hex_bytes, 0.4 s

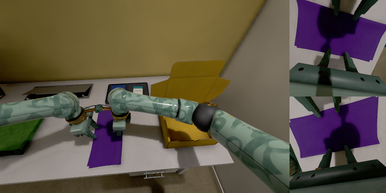R -122 511 254, -18 98 -3, -10 1 99, 40. L -236 511 241, 17 98 0, 10 -1 -100, 40. Base. Head -5 48. Camera 548, 0 74 67, 100 0 0

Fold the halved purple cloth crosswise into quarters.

7BE7F790080E7F07EEA317EC7FF90B8008027F3A31800800800800800
